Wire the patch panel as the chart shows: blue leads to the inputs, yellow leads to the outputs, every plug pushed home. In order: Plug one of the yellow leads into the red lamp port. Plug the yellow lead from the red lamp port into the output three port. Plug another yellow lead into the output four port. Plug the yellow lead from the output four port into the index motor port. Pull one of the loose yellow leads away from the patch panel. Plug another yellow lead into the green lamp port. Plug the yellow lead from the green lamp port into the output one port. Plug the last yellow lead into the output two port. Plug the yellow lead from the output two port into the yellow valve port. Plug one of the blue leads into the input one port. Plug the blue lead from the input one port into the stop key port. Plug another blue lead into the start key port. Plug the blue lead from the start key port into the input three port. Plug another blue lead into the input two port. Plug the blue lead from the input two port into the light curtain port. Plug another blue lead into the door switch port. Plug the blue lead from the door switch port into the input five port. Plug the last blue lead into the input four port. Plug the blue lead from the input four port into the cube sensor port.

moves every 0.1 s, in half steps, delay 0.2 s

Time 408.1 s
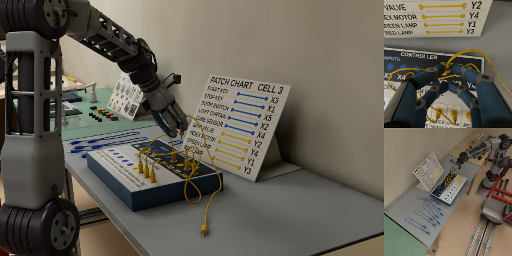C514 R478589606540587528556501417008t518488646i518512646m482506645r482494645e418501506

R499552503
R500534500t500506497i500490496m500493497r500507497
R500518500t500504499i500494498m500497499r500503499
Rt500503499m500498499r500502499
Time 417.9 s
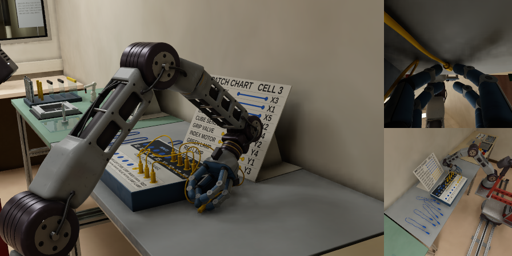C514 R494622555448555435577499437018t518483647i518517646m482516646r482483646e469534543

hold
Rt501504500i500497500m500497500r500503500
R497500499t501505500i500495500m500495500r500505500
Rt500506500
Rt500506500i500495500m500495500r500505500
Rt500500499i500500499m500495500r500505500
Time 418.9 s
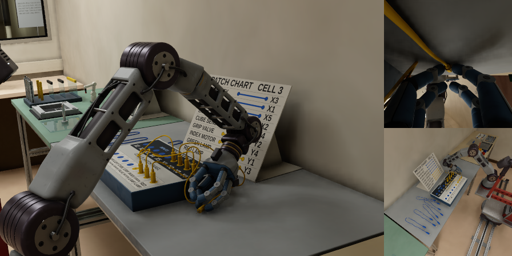C514 R493622555448555435577499437012t518487647i518515647m482509647r482491647e469534543

Rm500494499r500506499
Rt500502499i500497499m500495497r500505497
Rt500504499i500494498m500492496r500507496
hold
Rm500493497r500507497
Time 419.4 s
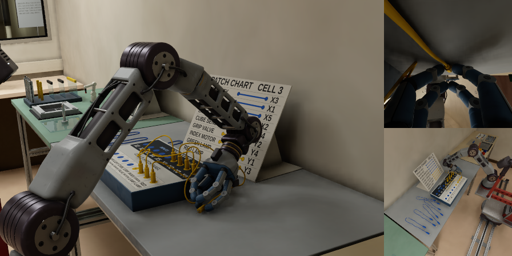C514 R493622555448555435577499437012t518487646i518514646m482506648r482494648e469534543

hold
hold
R500486500502500499500
R499470498503500497500
R499450496510500492500
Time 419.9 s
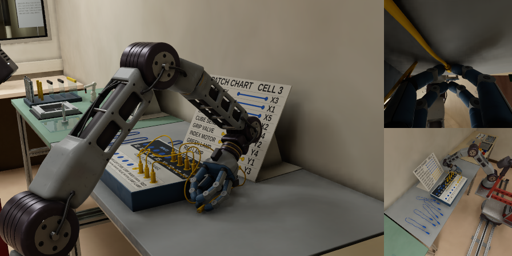C514 R493622555448555435577499437010t518488646i518514646m482506647r482494647e469534543

R496436495519502487500
R496416495525502481500
R496406495530502477500m500492497r500508497
R494400496532500477500t500504499
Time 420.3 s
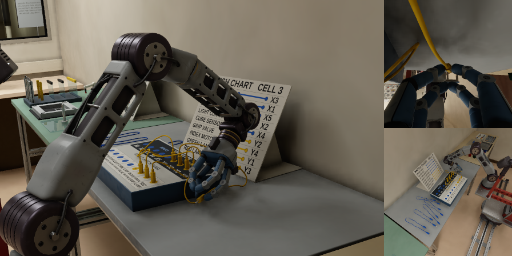C514 R493613555450563440577499436010t518488646i518514646m482506647r482494647e464526537

R491402497532502477500i500494498
R480410511530502477500t500504498r500509496
R467420528530502477500i500493498m500491496
R452440547530502477500
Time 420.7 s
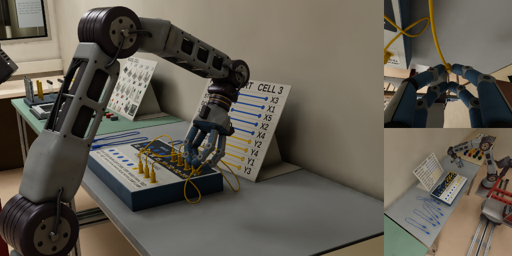C514 R492594554462581456576501435009t518488647i518514646m482506647r482494647e449512523

R441460557532502477500
R433480566532502477500t500505498i500492497m500490495r500510495
R430490569532502477500i500491497m500489495r500511495
R431500571532502477500t500506498m500488495r500512495
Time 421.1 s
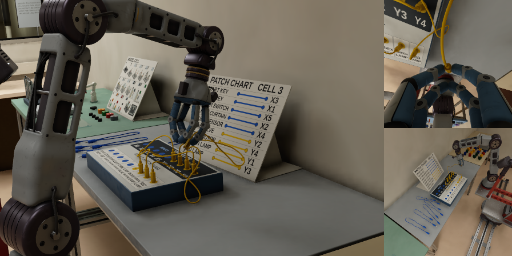C514 R483581563476594477576503435009t518488646i518513646m482506647r482494647e433504512

R431502571532502477500t500507497i500489496m500487494r500513494
R433502572532500477500
R433502572534500476500
R431504573534502476500
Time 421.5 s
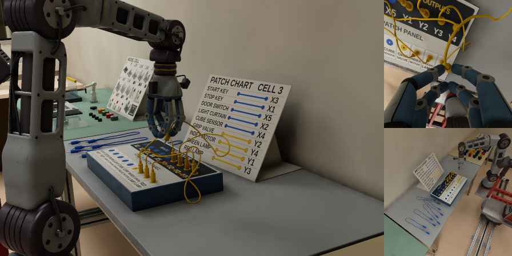C514 R468581580495600501576505435008t518489646i518513646m482505647r482494647e418500501

R431506573534502476500
R435520572532500477500
R440538566532500477500
R452566554532502477500
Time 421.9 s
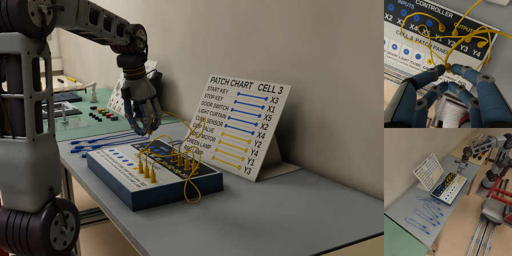C514 R456581594510597521576507435008t518489646i518513646m482505647r482494647e414499496

R466584537533502479500
R479584519525500486500
R489570506514498491500
R496550501
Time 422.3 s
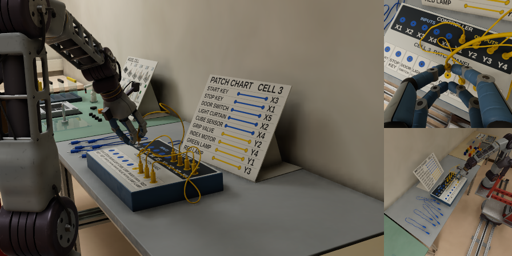C514 R446595606527586544576509436008t518489646i518513646m482505647r482494647e412499496

R500532500
R500516500
hold
hold
